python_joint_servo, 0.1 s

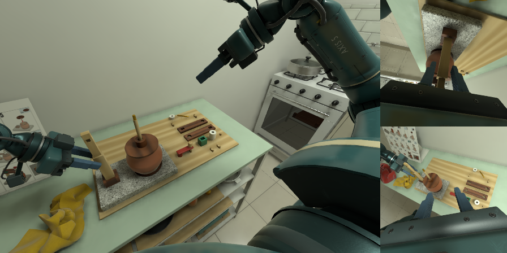R joints 70 81 -28 124 -76 83 11, 399 -281 390, 57 41 -71, 58 -82 0, 50. L joints 60 32 -53 93 -91 79 141, 496 43 161, 1 -64 -77, 100 1 0, 36. Torso joints 440. Base. Head -32 39. Camera 102 -46 520, 66 -42 -63, -54 -84 0
right.servo_j([1.226, 1.405, -0.481, 2.158, -1.322, 1.448, 0.199])
right.gripper.move(0.050)
left.servo_j([1.041, 0.550, -0.917, 1.622, -1.582, 1.375, 2.453])
left.gripper.move(0.036)
torso.move(0.440)
base.move(0.000, 0.000, 0.000)
head.move(-0.565, 0.676)

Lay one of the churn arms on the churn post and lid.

right.servo_j([1.227, 1.405, -0.481, 2.158, -1.322, 1.449, 0.200])
left.servo_j([1.069, 0.587, -0.888, 1.634, -1.538, 1.417, 2.451])
